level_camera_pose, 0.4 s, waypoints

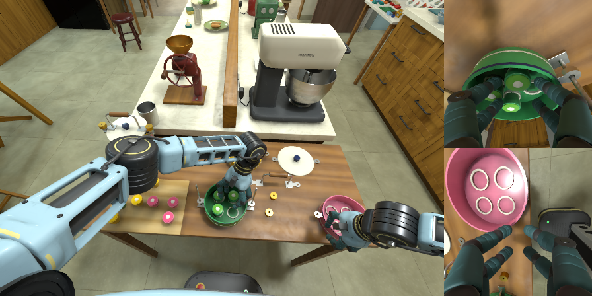R 336 599 143, 2 98 17, -12 17 -98, 15, tips 19 -16 131, 19 16 131, -19 16 131, -19 -16 131. L 30 630 262, -23 93 -30, 78 0 -62, 44, tips 19 30 131, 19 -30 131, -19 -30 131, -19 30 131. Base. Head 4 53. Camera 682, 0 80 60, 100 0 0
R584650286502598517488517402015t500500500i500500500m500500500r500500500 L508658316477593470578500438044t500500500i500500500m500500500r500500500 B500500500 E500500

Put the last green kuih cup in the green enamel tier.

R584650286502598517488517402016 L506634316477593471578500437044
